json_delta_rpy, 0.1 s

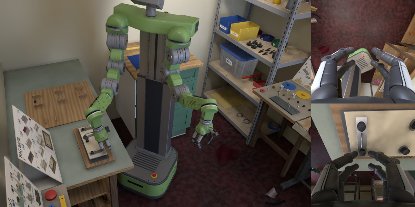R 553 -19 889, -13 11 -99, -64 -77 0, 23, tips 19 -20 146, 18 20 147, -18 20 146, -18 -20 146. L 326 472 944, 0 0 -100, 85 -52 0, 40, tips 18 28 147, 18 -28 146, -18 -28 146, -18 28 146. Base. Camera 1453 651 2031, -74 -31 -60, -41 91 4

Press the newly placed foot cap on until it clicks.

{"right": {"grip": 0.19}, "left": {"grip": 0.32}}
